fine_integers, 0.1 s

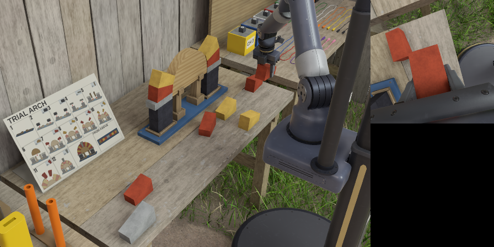R 415 -347 157, -1 -17 -99, -100 2 0, 50. Base. Camera -348 1350 1197, 47 -66 -59, -81 -59 1
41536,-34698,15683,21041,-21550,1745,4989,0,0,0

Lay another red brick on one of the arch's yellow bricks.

43417,-31501,19929,21327,-21851,1305,4089,24,24,1
